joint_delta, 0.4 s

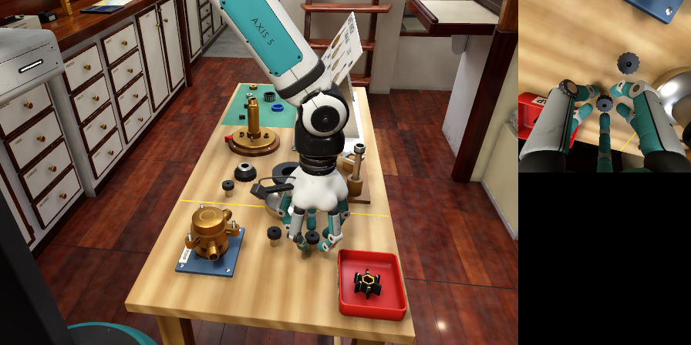R joints -13 63 81 0 36 -50, 647 141 36, 0 0 -100, 45 89 0, 40, tips 0 -28 147, 27 -9 146, 17 22 146, -16 23 146, -27 -9 146. Torso joints 864. Base. Camera 685 -391 529, -20 80 -56, 97 23 -2

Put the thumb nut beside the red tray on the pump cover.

R500500500500500500490t500506499i496501500m497496500r502496500l504501500 B500500500
